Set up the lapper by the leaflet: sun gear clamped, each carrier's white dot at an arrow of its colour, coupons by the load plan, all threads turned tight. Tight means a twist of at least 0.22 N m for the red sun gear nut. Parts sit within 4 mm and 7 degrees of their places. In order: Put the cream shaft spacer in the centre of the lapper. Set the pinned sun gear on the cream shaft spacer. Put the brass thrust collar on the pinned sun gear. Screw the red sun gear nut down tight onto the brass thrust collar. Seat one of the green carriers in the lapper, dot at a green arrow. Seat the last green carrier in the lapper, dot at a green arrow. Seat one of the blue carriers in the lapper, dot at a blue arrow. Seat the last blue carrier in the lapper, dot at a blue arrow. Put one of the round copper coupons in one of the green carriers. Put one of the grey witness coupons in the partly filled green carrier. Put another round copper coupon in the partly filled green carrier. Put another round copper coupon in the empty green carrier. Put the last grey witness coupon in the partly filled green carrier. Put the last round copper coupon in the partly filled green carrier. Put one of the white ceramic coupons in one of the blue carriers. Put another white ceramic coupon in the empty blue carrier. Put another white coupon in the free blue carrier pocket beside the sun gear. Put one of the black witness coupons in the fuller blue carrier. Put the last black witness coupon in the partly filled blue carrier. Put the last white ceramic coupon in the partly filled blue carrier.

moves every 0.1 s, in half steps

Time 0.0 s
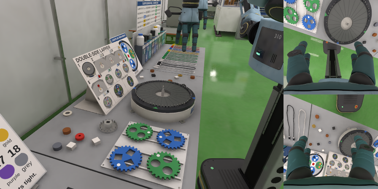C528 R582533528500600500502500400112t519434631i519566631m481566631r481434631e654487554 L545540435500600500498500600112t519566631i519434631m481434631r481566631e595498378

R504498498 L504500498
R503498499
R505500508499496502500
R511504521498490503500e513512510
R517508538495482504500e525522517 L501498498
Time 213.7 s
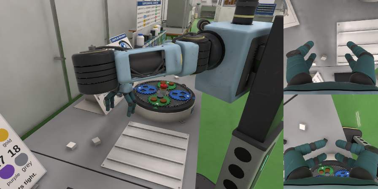C528 R590587526500600500573500432019t519483609i519518609m481517609r481483609e665538512 L481604412493598483592500460081t519547631i519450632m481451631r481548631e476537346

L446502454477498512500t500489500i500510500m500511500r500489500
L446502454478498510500t500489500i500510500m500511500r500489500
L446502454480496509500t500489500i500511500m500511500r500489500
L446502454t500490500i500511500m500511500r500488500
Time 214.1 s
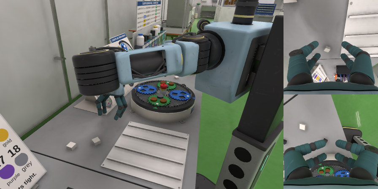C528 R590587526500600500573500432019t519483609i519518609m481517609r481483609e665538512 L472605405488595471592500462056t519534631i519462632m481464631r481536631e477537345

L444504453t500495500i500511500m500505500r500495500
L444504453497498501500t500496500i500505500m500505500r500495500
L446504451i500502499m500502499r500498499
L446504451499498502500t500494498i500506498m500508498r500492498
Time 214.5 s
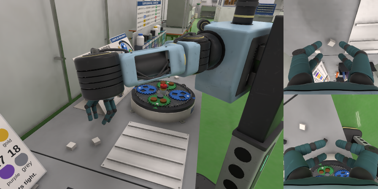C528 R590587526500600500573500432019t519483609i519518609m481517609r481483609e665538512 L463605397488594468593499463041t519528632i519471632m481470631r481529631e480537340

L446504451499498502500t500499500i500502500m500503500r500498500
L444504453
L444502453499496502500
L446504454t500501500
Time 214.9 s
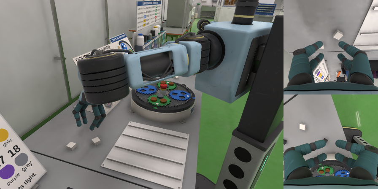C528 R590587526500600500573500432019t519483609i519518609m481517609r481483609e665538512 L452606388488594468594500465038t519527631i519473631m481473631r481527631e483537336

L447504452
L447506452500498500500
L446506454
L450508456
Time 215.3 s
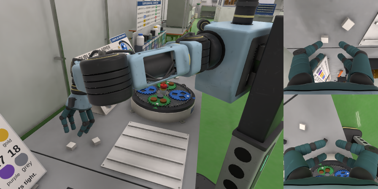C528 R590587526500600500573500432019t519483609i519518609m481517609r481483609e665538512 L443607381489594468594499466038t519527631i519472632m481473631r481527631e485536334

L454510461501498503500
L461512465
L470516473
L483520482
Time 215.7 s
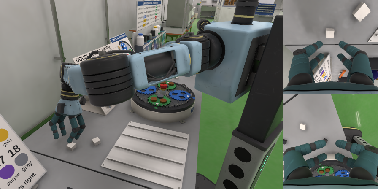C528 R590587526500600500573500432019t519483609i519518609m481517609r481483609e665538512 L437610375489594468594500467038t519527631i519472632m481473631r481527631e485536333

L492524490
L499524497500500500500
L501518498
L503510499
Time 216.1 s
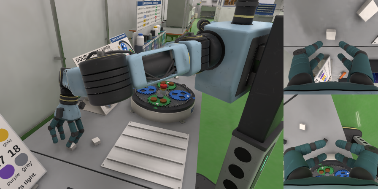C528 R590587526500600500573500432019t519483609i519518609m481517609r481483609e665538512 L436614375489594468594500467038t519527631i519472632m481473631r481527631e484536334

L503504499
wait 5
L502498501
hold
hold
hold
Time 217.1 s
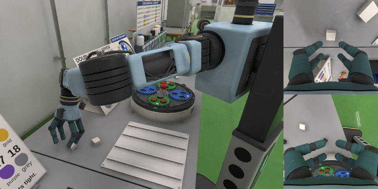C528 R590587526500600500573500432019t519483609i519518609m481517609r481483609e665538512 L436614375489594468594500467038t519527631i519472632m481473631r481527631e484536334

L504514500500504500500
L505528503500508500500
L503536502500508500500
L503534499t500499500i500502500m500502500r500498500
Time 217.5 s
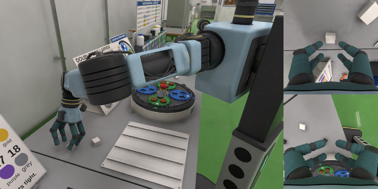C528 R590587526500600500573500432019t519483609i519518609m481517609r481483609e665538512 L436617375488594468593500464038t519527631i519472632m481473631r481527631e484537335

L503526499t500496499i500507498m500507498r500493498
L503518499t500499500i500502500m500501500r500499500
Lt500499500r500499500
hold
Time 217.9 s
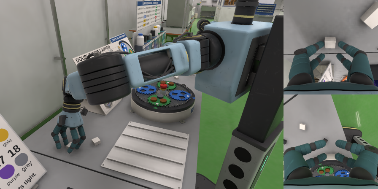C528 R590587526500600500573500432019t519483609i519518609m481517609r481483609e665538512 L436621375488594468593500463033t519525631i519476631m481476631r481524631e483537336

Lm500499500r500501500
L501500498t500494500i500507500m500506500r500494500
Lt500488500i500512500m500512500r500488500
Lt500491500i500509500m500509500r500491500
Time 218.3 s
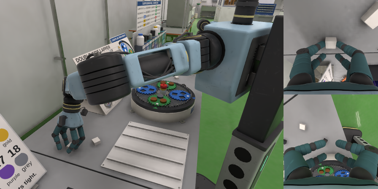C528 R590587526500600500573500432019t519483609i519518609m481517609r481483609e665538512 L436621375488594468593500463024t519520631i519480632m481479631r481520631e483537336

Lt500496499i500508498m500507498r500493498
Lt500491495i500517492m500513494r500488494
Lt500485493i500526487m500520490r500480490
Lt500484493m500518491
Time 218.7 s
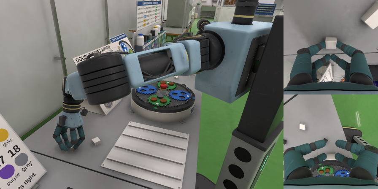C528 R590587526500600500573500432019t519483609i519518609m481517609r481483609e665538512 L436622375488594468593500463020t519519630i519482631m481493627r481507627e483537336

L503494499t500482494i500526488m500513494r500487494
L503486499t500482493
L505468503500502500500
L510454511500506500500t500483493
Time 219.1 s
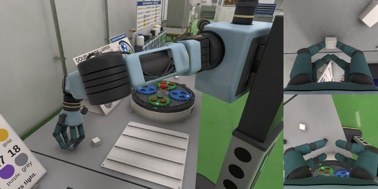C528 R590587526500600500573500432019t519483609i519518609m481517609r481483609e665538512 L437620375488594468593500463020t519518630i519482631m481494627r481505627e483537335

L531448537500518500500
L553450562500530500500
L572454585500540500500
L584460597500544500500
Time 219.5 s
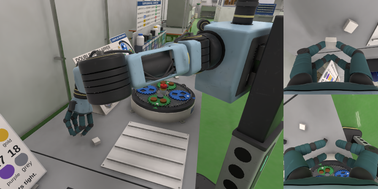C528 R590587526500600500573500432019t519483609i519518609m481517609r481483609e665538512 L445611386482594471585500448020t519518630i519482631m481494627r481505627e484536335

L588462602500548500500
L589466605500548500500
L589466605500548500500
L589468605500548500500
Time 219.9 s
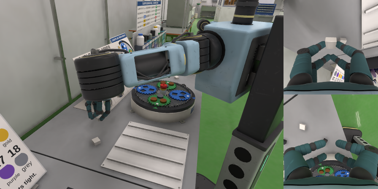C528 R590587526500600500573500432019t519483609i519518609m481517609r481483609e665538512 L459605403474594476568500427020t519518630i519482631m481494627r481505627e480537340

L590468603501550498500
L590468603501550498500e458502585
L590468603501550498500e461502596
L587468604500548500500e463498608
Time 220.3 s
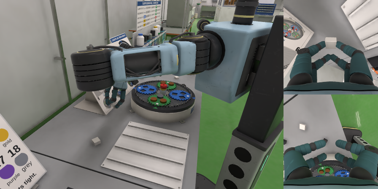C528 R590587526500600500573500432019t519483609i519518609m481517609r481483609e665538512 L473600421469594485545500411020t519518630i519482631m481494627r481505627e473539353

L588470602498548499500e469502617
L588472602500550500500
L590474603501550498500
L590478603501550498500
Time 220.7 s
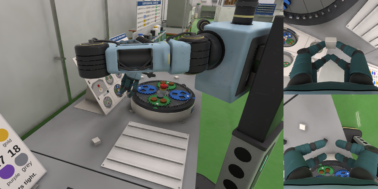C528 R590587526500600500573500432019t519483609i519518609m481517609r481483609e665538512 L487596438466594493519499402020t519518630i519482631m481494627r481505627e469539373

L590484606501548498500
L590490606501548498500
L593496605501550498500
L591502604501550498500
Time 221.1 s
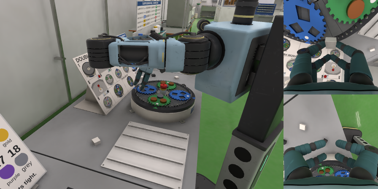C528 R590587526500600500573500432019t519483609i519518609m481517609r481483609e665538512 L502594456466594502491499400020t519518630i519482631m481494627r481505627e470539394

L585508595503546499500
L572516583503538499500
L549528555503526499500
L527538528
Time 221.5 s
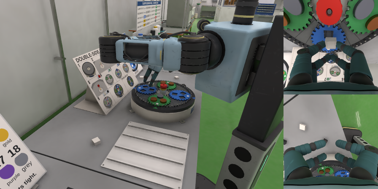C528 R590587526500600500573500432019t519483609i519518609m481517609r481483609e665538512 L513597469467594509472499404020t519518630i519482631m481494627r481505627e476540410

L510532511
hold
L499506497
L499500497
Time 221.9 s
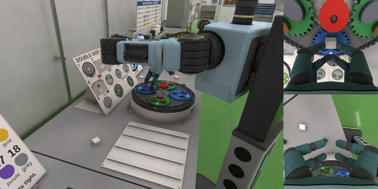C528 R590587526500600500573500432019t519483609i519518609m481517609r481483609e665538512 L513601470467594510470500404020t519518630i519482631m481494627r481505627e477542411

hold
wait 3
L498500496
hold
hold
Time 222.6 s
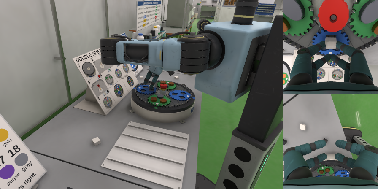C528 R590587526500600500573500432019t519483609i519518609m481517609r481483609e665538512 L513601470467594510470500404020t519518630i519482631m481494627r481505627e477542411

hold
L499500495500502500500
L499502495
L499508495
L500512496
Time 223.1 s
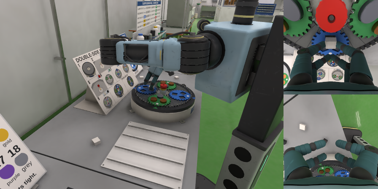C528 R590587526500600500573500432019t519483609i519518609m481517609r481483609e665538512 L513601469467594510470500405020t519518630i519482631m481494627r481505627e477542410

L499514497
L499514497
L499512497
hold
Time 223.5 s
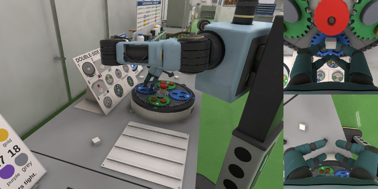C528 R590587526500600500573500432019t519483609i519518609m481517609r481483609e665538512 L513603469467594510470500405020t518518630i519482631m481494627r481505627e477543410

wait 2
L499502497t500492497i500514495m500506497r500494497
L499498497t501500500i500499500m500499500r500501500
L499496497t500502500i500498500m500498500r500502500
Lt500504500i500496500m500496500r500504500
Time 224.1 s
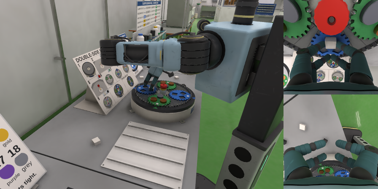C528 R590587526500600500573500432019t519483609i519518609m481517609r481483609e665538512 L513603469468594510470500405022t519519630i519480631m481493627r481507627e477543410

Lt500507500i500494500m500489502r500511502
Lt500507501m500487503r500513503
Lt500502501i500497500m500487503r500513503
Lm500491502r500509502
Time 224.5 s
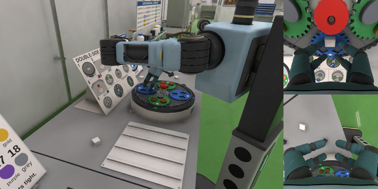C528 R590587526500600500573500432019t519483609i519518609m481517609r481483609e665538512 L513603469467594510470500405035t519526631i519475631m481481630r481519629e477543410

Lr500506501
Lm500497501
Lr500502501
hold
Lm500499500
hold
L501494498
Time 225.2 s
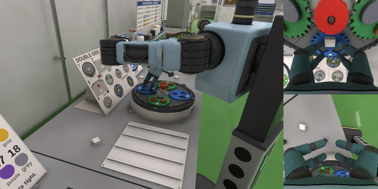C528 R590587526500600500573500432019t519483609i519518609m481517609r481483609e665538512 L513603469467594510470500405034t519525631i519475631m481475631r481525631e477543410

L502482497
L498470492500496500500
L490462482500490500500
L473464463500472500500
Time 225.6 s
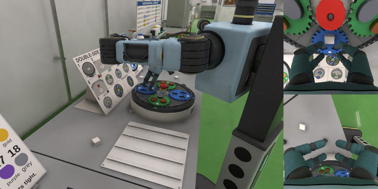C528 R590587526500600500573500432019t519483609i519518609m481517609r481483609e665538512 L513600469467594510471500404034t519525631i519475631m481475631r481525631e476541410

L453472434500450500500e474478450
L437482411500432500500t500502500i500498500m500498500r500502500e472474434
L427490396500420500500e469478416
L424498389500414500500t500502500
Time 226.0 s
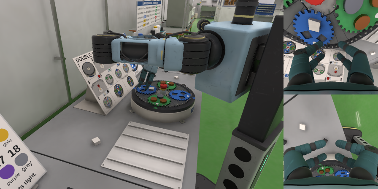C528 R590587526500600500573500432019t519483609i519518609m481517609r481483609e665538512 L504595456466594499503500400036t519526631i519473631m481474631r481526631e472538399

L423504388499410502500
L425512387497408501500
L428520387497408501500
L432524389498408499500
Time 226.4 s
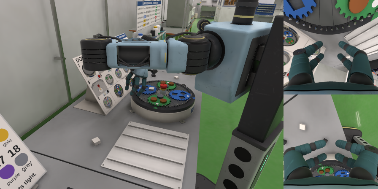C528 R590587526500600500573500432019t519483609i519518609m481517609r481483609e665538512 L493596441470594485545500411038t519527631i519473631m481473631r481527631e468538382

L436526389497408501500
L438524393499408502500
L444522396499408502500
L445520397499408502500
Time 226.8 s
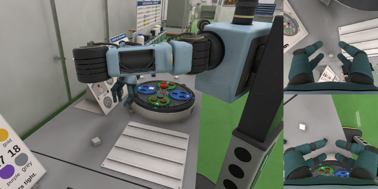C528 R590587526500600500573500432019t519483609i519518609m481517609r481483609e665538512 L481601421483594471587500451038t519527631i519473631m481473631r481527631e470539364

L447518398499410502500
L447518398498410499500
L448518401500410500500
L448518401500410500500
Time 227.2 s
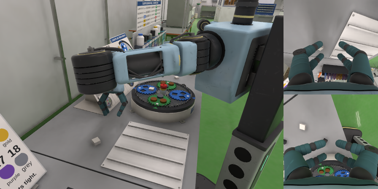C528 R590587526500600500573500432019t519483609i519518609m481517609r481483609e665538512 L473604404501594466600499500038t519527631i519473631m481473631r481527631e476538348

L449518399499410502500
L449520402497412501500
L453526407497418501500
L464534427499436502500
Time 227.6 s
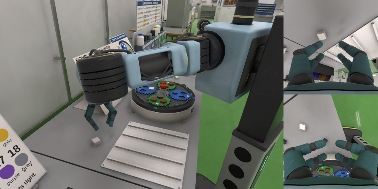C528 R590587526500600500573500432019t519483609i519518609m481517609r481483609e665538512 L465608389517594470587499548038t519527631i519473631m481473631r481527631e483536336

L478540454499460502500
L491536480
L497524493
L501510498
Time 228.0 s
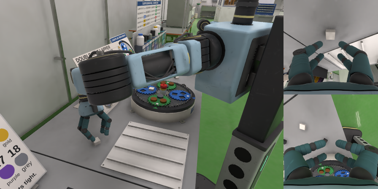C528 R590587526500600500573500432019t519483609i519518609m481517609r481483609e665538512 L462614383522594473578500563038t519527631i519473631m481473631r481527631e484536334

hold
hold
hold
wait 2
L502500501
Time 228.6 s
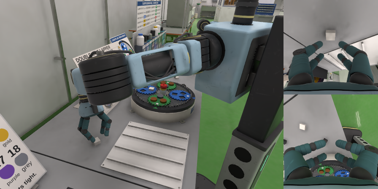C528 R590587526500600500573500432019t519483609i519518609m481517609r481483609e665538512 L462614383522594473578500563038t519527631i519473631m481473631r481527631e484536334

L503500502
hold
hold
hold
L501512498
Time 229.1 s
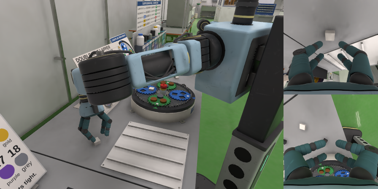C528 R590587526500600500573500432019t519483609i519518609m481517609r481483609e665538512 L462614383521594473578500563038t519527631i519473631m481473631r481527631e484536334

L499526497500502500500
L499534497
L499534497t500499500i500502500m500501500r500499500
L501526498t500495499i500507499m500506499r500493499
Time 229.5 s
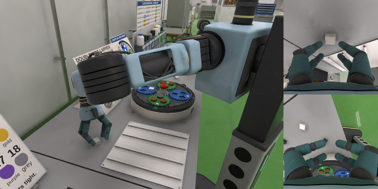C528 R590587526500600500573500432019t519483609i519518609m481517609r481483609e665538512 L462619383522594473578500562038t519527631i519473631m481473631r481527631e483537336

L501518498t500499500i500501500m500501500r500499500
L501510498i500501500m500501500
Lt500501500i500499500r500502500
hold
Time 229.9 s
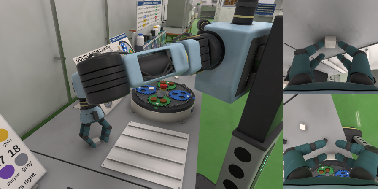C528 R590587526500600500573500432019t519483609i519518609m481517609r481483609e665538512 L462621383521594473578500562033t519525631i519476631m481476631r481525631e482537336

Lt500494500i500506500m500505500r500494500
Lt500488500i500512500m500511500r500488500
Lm500511500
Lt500496498i500507498m500506498r500494498
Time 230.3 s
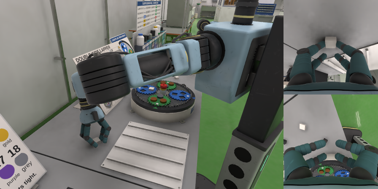C528 R590587526500600500573500432019t519483609i519518609m481517609r481483609e665538512 L462621383521594473578500562022t519519632i519480632m481483631r481516631e482537336

Lt500491496i500516493m500512495r500489495
Lt500485493i500525488m500519490r500481490
Lt500484493i500525488m500518491
L503494499t500482492i500527487m500514493r500486493
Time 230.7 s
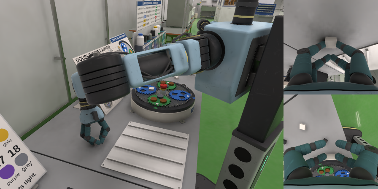C528 R590587526500600500573500432019t519483609i519518609m481517609r481483609e665538512 L462621383521594473578500562020t519518631i519482631m481494626r481506626e482537336

L503486499t500482493m500512494
L505470503
L514454508500502500500
L540444526500506500500
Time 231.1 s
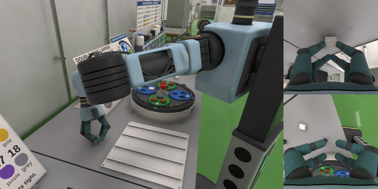C528 R590587526500600500573500432019t519483609i519518609m481517609r481483609e665538512 L463618384521594473578500562020t519518630i519482631m481495626r481506626e483537335

L568444546500510500500
L592446565500514500500
L606448573501516498500
L612452577501516498500
